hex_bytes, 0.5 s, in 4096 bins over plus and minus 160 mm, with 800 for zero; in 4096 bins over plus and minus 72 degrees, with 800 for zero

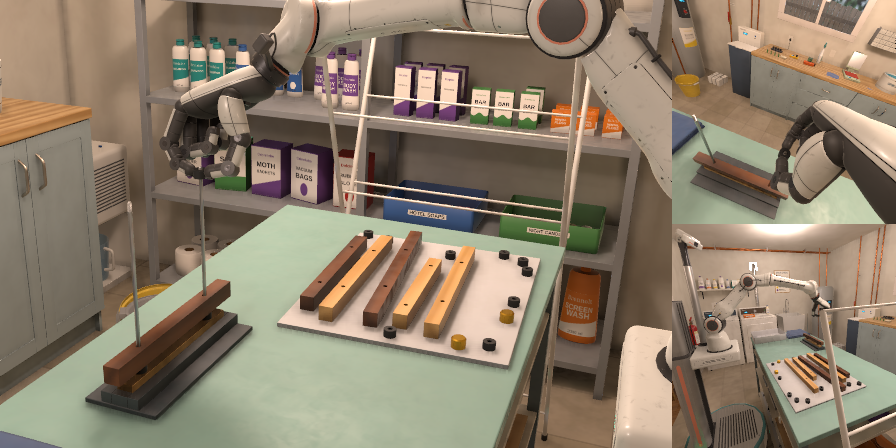R -205 384 1237, -14 94 -32, -93 -1 37, 6, tips 25 46 154, 26 84 156, 9 63 92, -14 60 82, -31 58 74. Base. Camera 664, 1 34 94, 100 -2 0

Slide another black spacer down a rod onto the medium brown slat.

6267F4CEB8047FD7FEFFF8088177F47F97EB7FB7FF80D7F07F58067ED7F980D7F3800800800
